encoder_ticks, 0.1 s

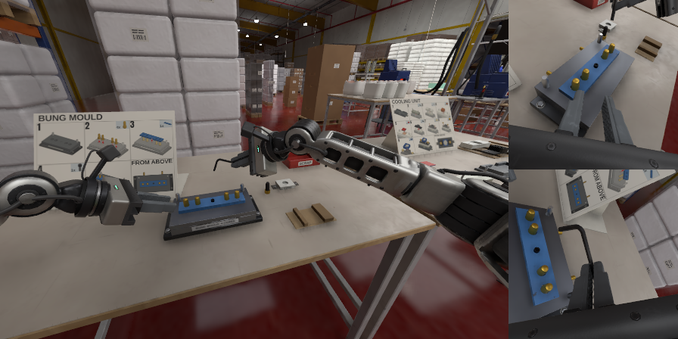R joints 82 31 -72 88 -103 44 -52, 604 1 1005, 55 67 -50, 68 -1 74, 4. L joints 70 68 -67 114 -84 40 -14, 497 164 955, 51 -68 -53, -80 -60 -1, 25. Torso joints 317. Base. Head -5 27. Camera 131 -8 1220, 89 -8 -45, -9 -100 0
2987,2397,1232,3048,876,2552,1460,4,2843,2822,1285,3350,1094,2499,1894,25,317,0,0,2048,1991,2352

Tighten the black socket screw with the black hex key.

2980,2357,1242,2974,988,2541,1143,0,2842,2822,1285,3349,1095,2499,1893,25,317,0,0,2048,1990,2353
